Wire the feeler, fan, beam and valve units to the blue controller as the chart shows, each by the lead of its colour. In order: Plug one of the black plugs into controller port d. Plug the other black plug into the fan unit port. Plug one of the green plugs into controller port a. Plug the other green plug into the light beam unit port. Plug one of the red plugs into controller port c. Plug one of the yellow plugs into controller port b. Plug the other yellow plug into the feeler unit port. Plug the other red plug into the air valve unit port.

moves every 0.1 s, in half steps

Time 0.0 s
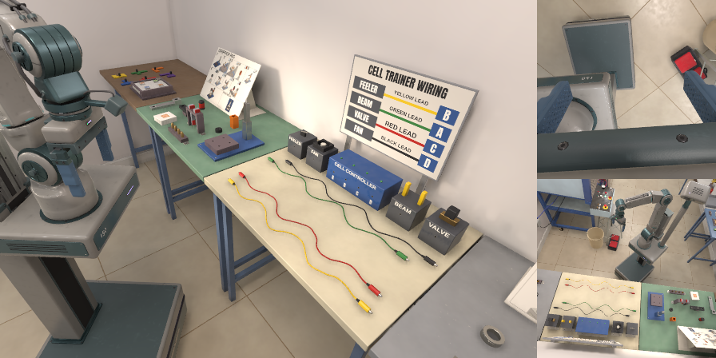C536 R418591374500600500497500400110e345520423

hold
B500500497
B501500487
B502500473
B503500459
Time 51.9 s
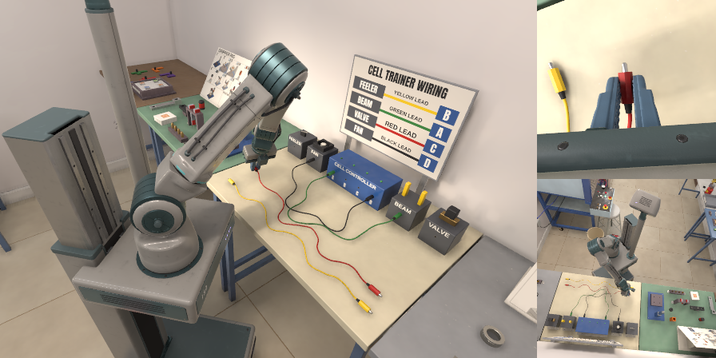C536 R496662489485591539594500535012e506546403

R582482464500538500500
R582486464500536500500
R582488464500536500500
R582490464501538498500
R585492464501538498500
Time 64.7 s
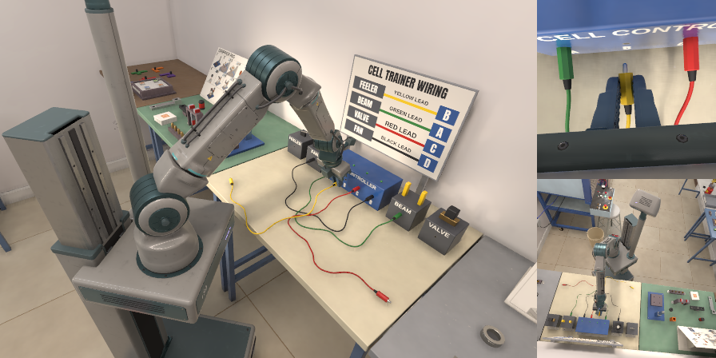C536 R570666473534590526561500421012e505550415

R509498502499502502500
R516496505
R520498507
R514500508
R510498510
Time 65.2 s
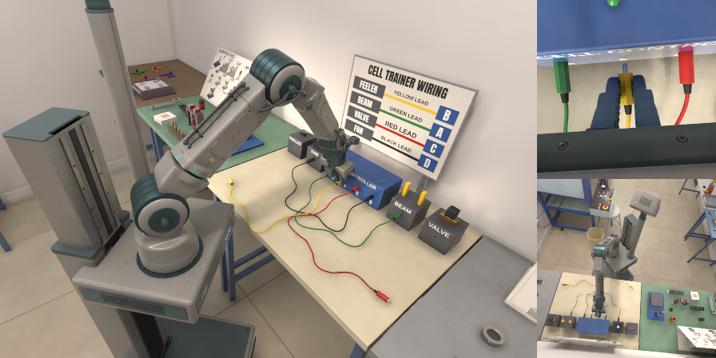C536 R574666475534591525560500420012e507552415

R510498510
R513500510
R514500511
R517498510
R519498512
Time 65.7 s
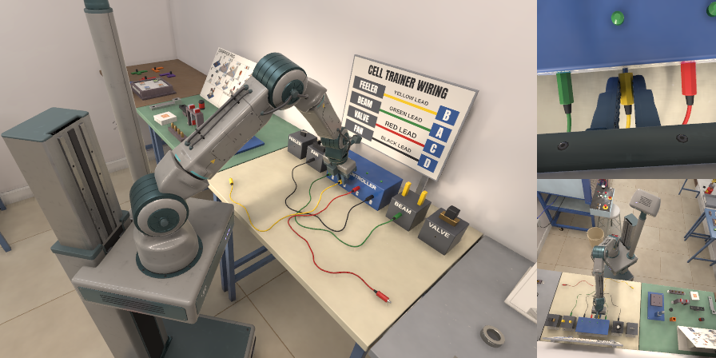C536 R576666476532591525560500420012e509554416

hold
hold
R503498500
R496498495
R495498494
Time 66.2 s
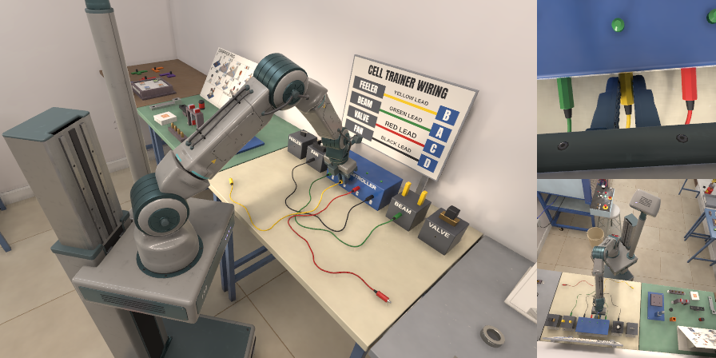C536 R576666477533591526560500420012e508554416

hold
hold
R498498499500500500500
hold
hold
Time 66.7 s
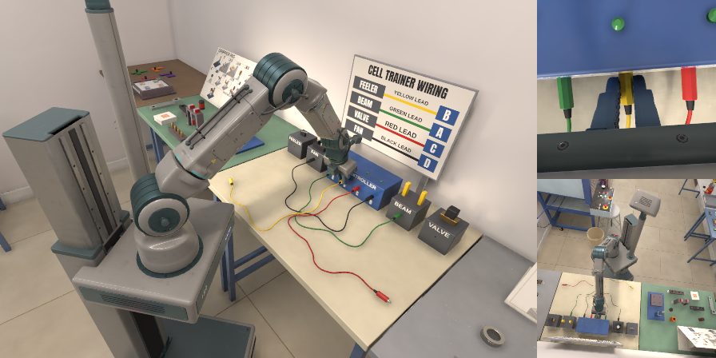C536 R576666477534590526560500420012e508554416

hold
R500498497500500500522
hold
hold
hold
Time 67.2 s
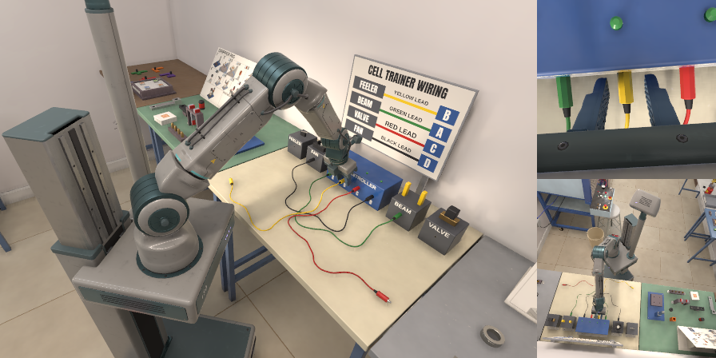C536 R576666477534590526560500420034e508554416

R490492497500498500500
R469472491499494502500
R442454487499486502500
R417454487500474500500
R399464491500468500500
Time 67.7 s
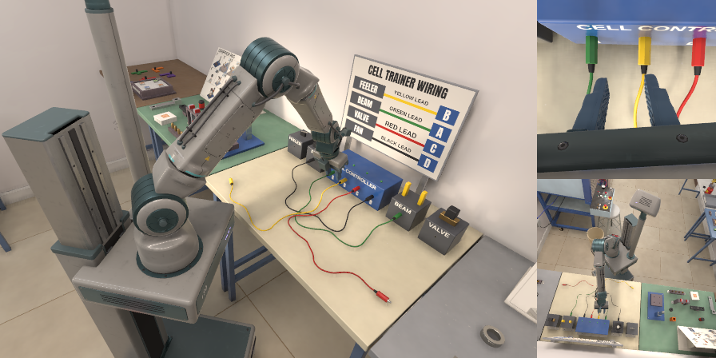C536 R563658474530590530570500429034e503545410

R389476494500464500500
R386482499499464502500
R384488500499464502500
R383492502499464502500
R383498502499464502500
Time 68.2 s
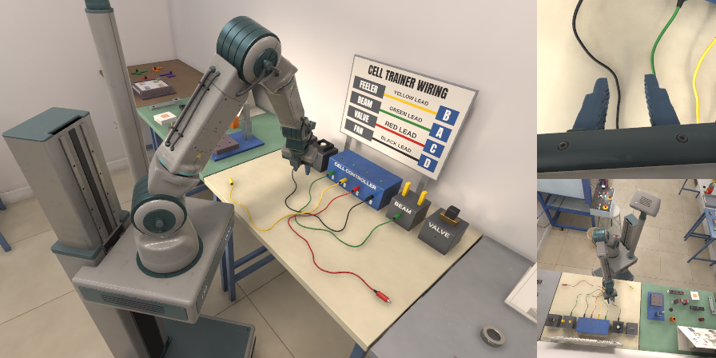C536 R533653474519591537589500455034e493535401

R383500502500464500500
R383502502500464500500
R382502503499464502500
R385506503499466502500
R386510504499466502500
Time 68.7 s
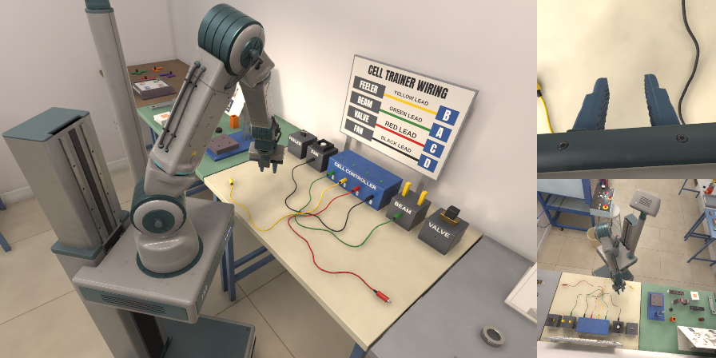C536 R506654475508591541598500481034e485530399

R385514506500464500500
R387516507500464500500
R390522507499466502500
R404528508499470502500
R430536510502476501500
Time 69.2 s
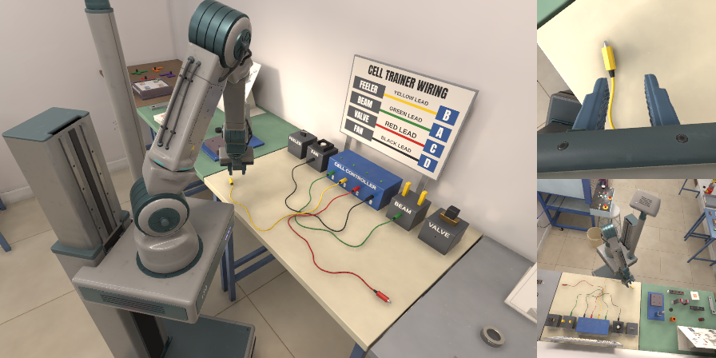C536 R476659477495591541599500514034e479530407

R457532507502484501500
R480520503
R496506499500498500500
hold
hold
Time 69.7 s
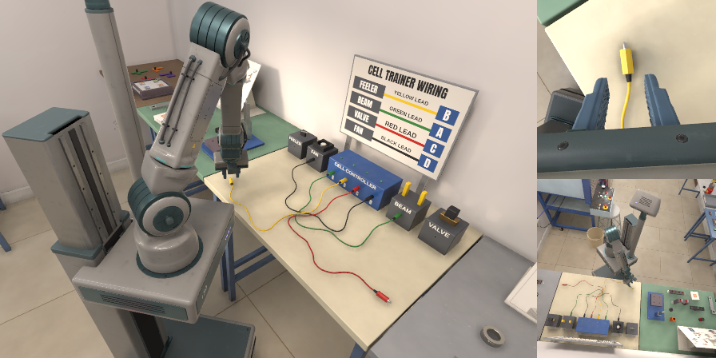C536 R472663478492591541598500519034e478531413

R500512510500498500500
R498524519499496502500
R496536525499496502500
R497538523500496500500
R497534520
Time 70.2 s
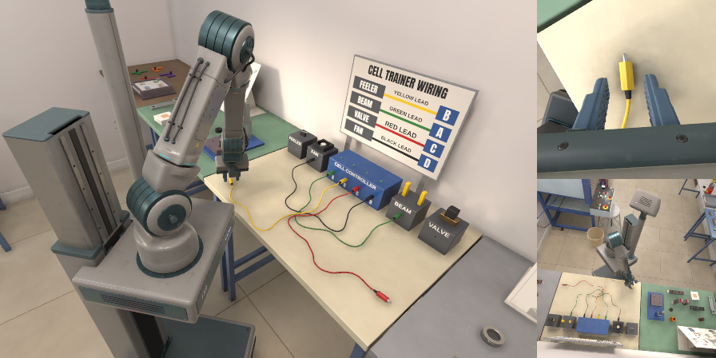C536 R472671483491591540598500522034e480536421

R498528516500498500500
R499520512
R498514506
R499506504
R499502502
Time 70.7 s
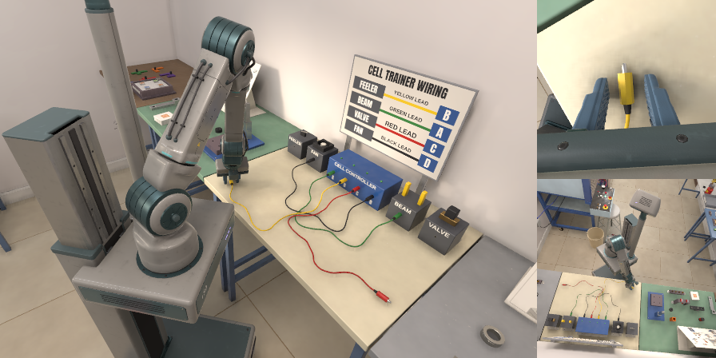C536 R471675485490591540597501523034e480539428

hold
R501500498500500500466
hold
R500500500
hold
hold
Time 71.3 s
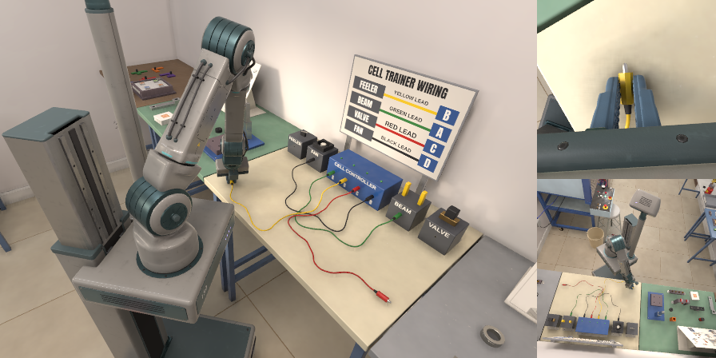C536 R471675485490591540597500523013e480539428

hold
R503476502500506500500
R510454507500512500500
R524440518501522498500
R539444532500532500500
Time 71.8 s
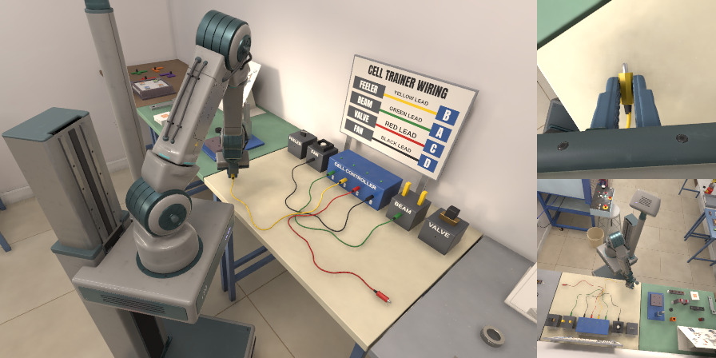C536 R473669486493591541599500517013e478535422

R551454546500536500500
R559464552500538500500
R563472556500538500500
R563480556500538500500
R565486557501538498500
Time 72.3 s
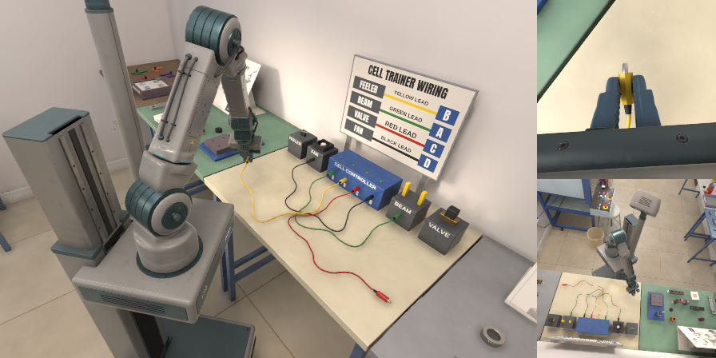C536 R489659500507591540598501481013e473534424

R565490557501536498500
R567496558501536498500
R568500556500538500500
R565504557500538500500
R566506555501538498500
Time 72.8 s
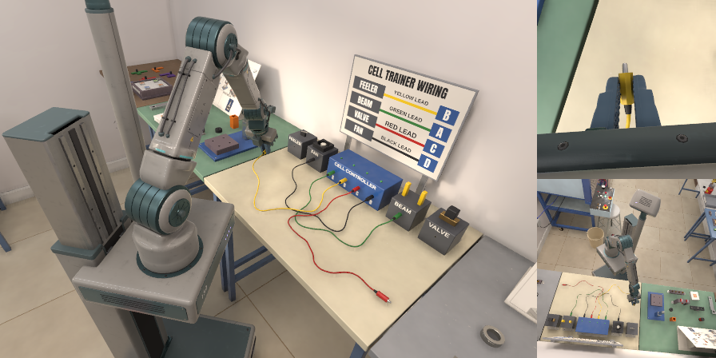C536 R506658515520591536586500449013e470541437

R566512555501538498500
R566516552501536498500
R561522549500534500500
R553524543500532500500
R540526533500524500500
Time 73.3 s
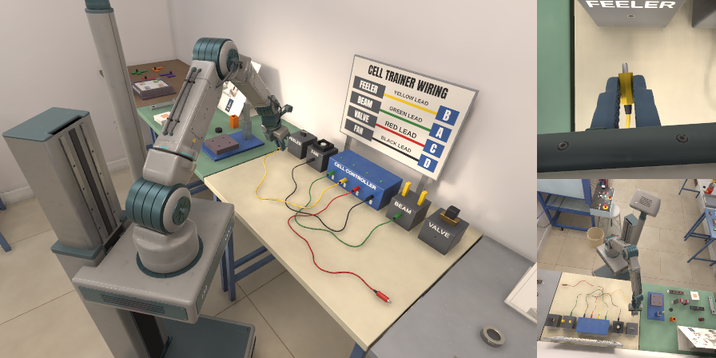C536 R521662527530591528568500427013e470554451

R530524523501516498500
R517514510
hold
hold
hold
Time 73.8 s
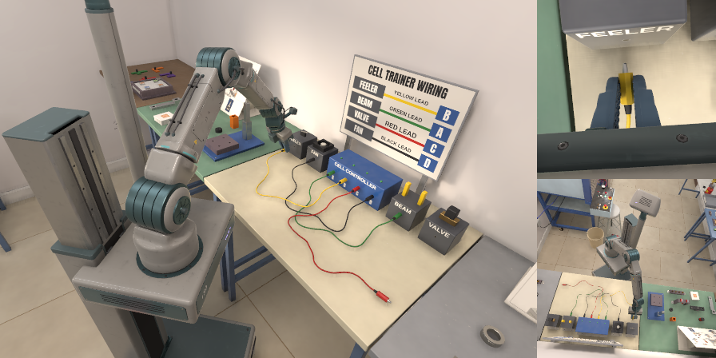C536 R526666531533591525561500420013e470559455

R512498504
R521498509500502500500
R523498510
R516500509
R511498508
